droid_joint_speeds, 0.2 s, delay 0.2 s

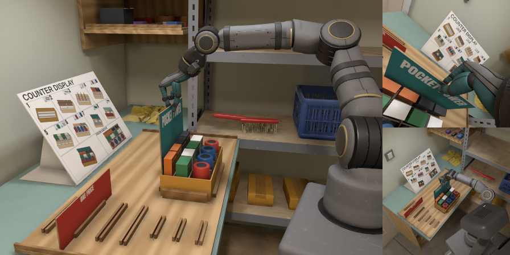R joints 69 47 86 92 -55 51 16, 561 -60 220, -3 1 -100, 99 12 -3, 0, tips 12 32 105, 14 43 105, 5 37 56. Torso joints 512. Base. Camera 77 688 461, 46 -83 -32, -87 -49 1

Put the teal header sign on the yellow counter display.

[0.00, 0.00, 0.00, 0.01, 0.00, -0.01, 0.01, 1.00, 0.000, 0.000, 0.000, 0.000, 0.000, 0.000, 0.000, 0.000, 0.000, 0.000, 0.000, 0.000, 0.00]
